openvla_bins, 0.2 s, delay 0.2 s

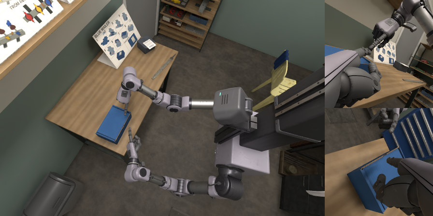R -247 -53 1065, -36 13 92, -11 98 -18, 0, tips 32 78 96, 30 144 97, 5 40 64, -11 37 58, -27 36 54. L -132 193 1034, 49 -50 71, 67 74 6, 0, tips 31 -83 87, 30 -143 97, 5 -40 64, -11 -38 59, -27 -36 54. Base. Camera 1940, 10 -42 -90

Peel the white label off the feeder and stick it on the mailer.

128 128 128 128 128 128 23 127 110 143 127 118 139 128 129 130 128 128 129 128 128 128 128 128 128 128 128 128 0 128 128 128 128 128 128 128 128 128 128 128 128 128 128 128 128 128 128
